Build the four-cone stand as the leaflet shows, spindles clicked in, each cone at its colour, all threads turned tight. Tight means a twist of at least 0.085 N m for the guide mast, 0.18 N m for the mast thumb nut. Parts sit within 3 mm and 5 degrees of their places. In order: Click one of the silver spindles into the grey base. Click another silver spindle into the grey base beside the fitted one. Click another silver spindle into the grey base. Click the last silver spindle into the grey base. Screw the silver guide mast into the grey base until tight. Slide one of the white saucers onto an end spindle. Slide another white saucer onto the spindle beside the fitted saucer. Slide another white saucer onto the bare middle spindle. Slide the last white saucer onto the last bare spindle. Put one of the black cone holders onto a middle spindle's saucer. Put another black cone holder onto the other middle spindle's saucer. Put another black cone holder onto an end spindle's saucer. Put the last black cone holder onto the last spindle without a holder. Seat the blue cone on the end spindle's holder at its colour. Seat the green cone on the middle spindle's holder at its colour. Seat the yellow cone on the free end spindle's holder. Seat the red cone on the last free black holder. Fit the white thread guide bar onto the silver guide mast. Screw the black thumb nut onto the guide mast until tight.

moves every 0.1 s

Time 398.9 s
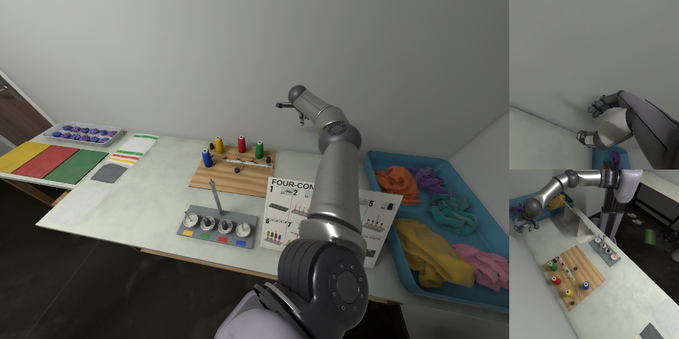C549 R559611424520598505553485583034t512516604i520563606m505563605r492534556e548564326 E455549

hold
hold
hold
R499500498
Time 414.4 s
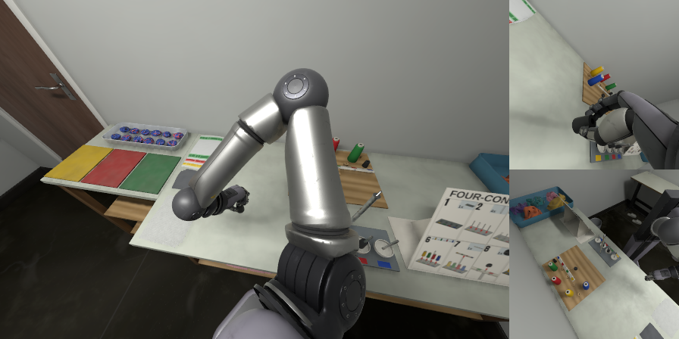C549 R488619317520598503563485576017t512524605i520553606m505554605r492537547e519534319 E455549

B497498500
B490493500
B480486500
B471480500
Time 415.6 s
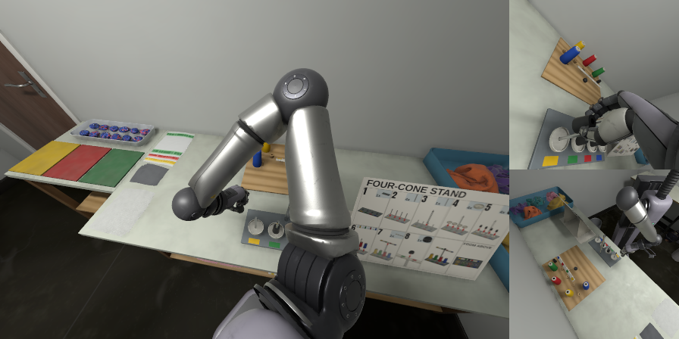C549 R488619317520598503563485576017t512524605i520553606m505554605r492537547e515534319 E455549

B467478500
B476484500
B487491500
B496497500
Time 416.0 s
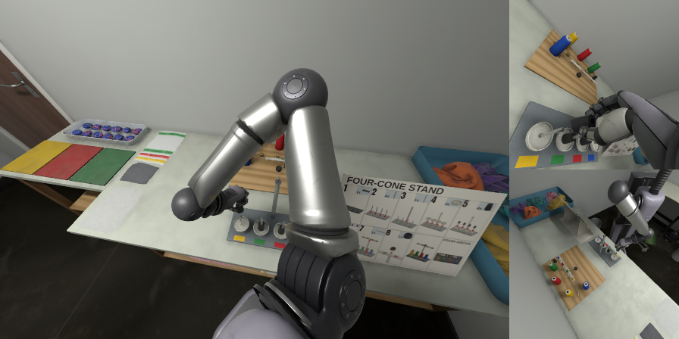C549 R487619317520598503563485576017t512524605i520553606m506554606r492537547e517534319 E455549

hold
hold
hold
hold
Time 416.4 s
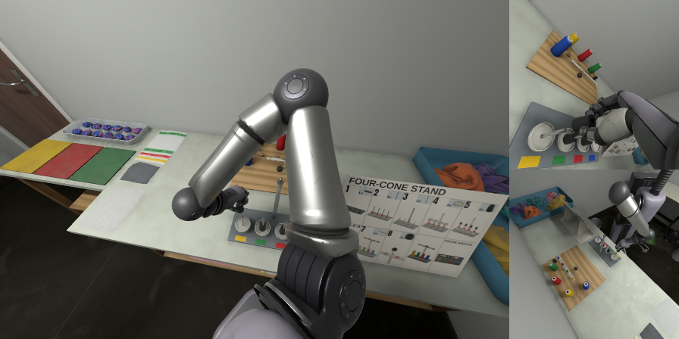C549 R488619317520598503563485576017t512524605i520553606m506554606r492537547e519534319 E455549

hold
hold
hold
R500507499
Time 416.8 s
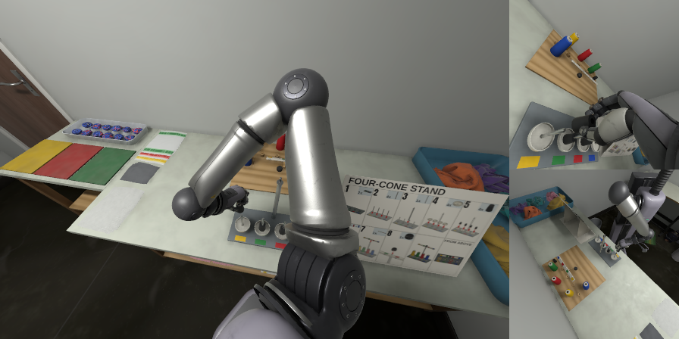C549 R488619317520598503563485576017t512524605i520553606m506554606r492537547e519534319 E455549

R500514498
R500519498500501499500
R500518498
R500512499
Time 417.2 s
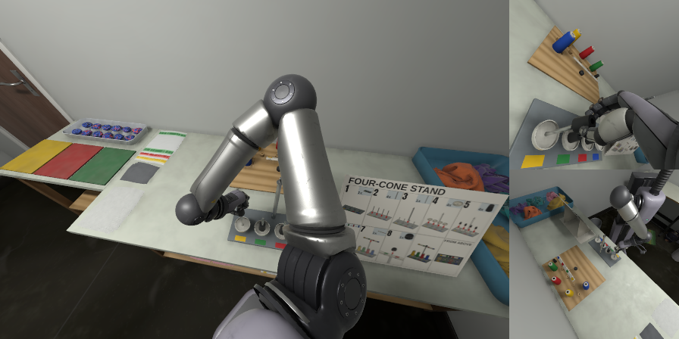C549 R488625317521598503564484576017t512524605i520553606m506554606r492537547e515537320 E455549

hold
hold
hold
hold
Rt503512497m499496498
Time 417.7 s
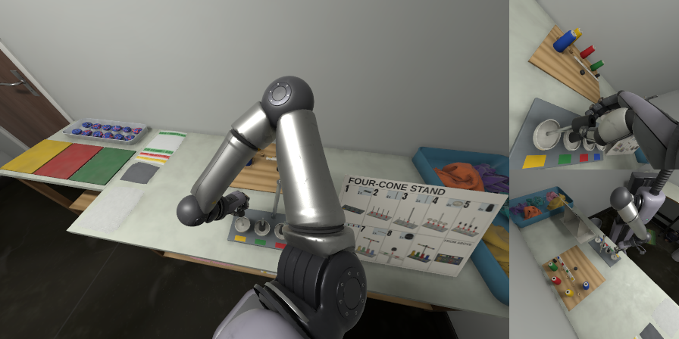C549 R488626317521598503564484576017t512524605i520553606m506554606r492537547e514537320 E455549

hold
hold
R500502498501500500500
R500505498502500501500
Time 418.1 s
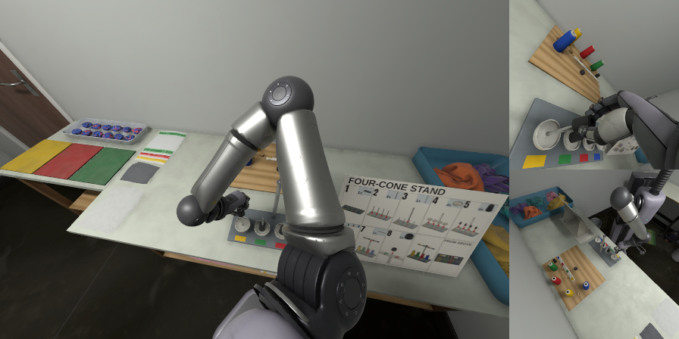C549 R488626317521598503564484575017t514524605i520553606m505553605r492537547e514537320 E455549

R500507498
R500507499t500512497m500497499
R500506499
R500506499
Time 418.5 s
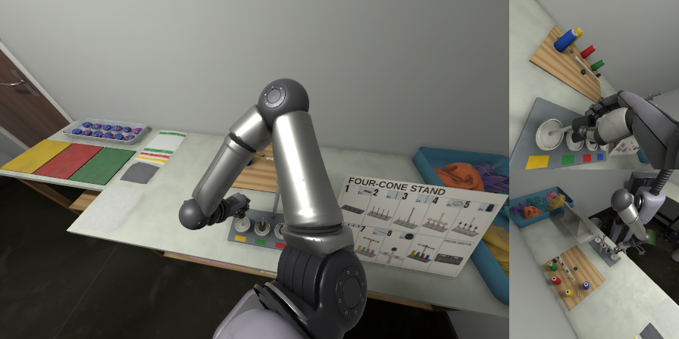C549 R489629317520598504564484575017t513524605i520553606m505554605r492537547e513539321 E455549

hold
hold
hold
hold
R499509499
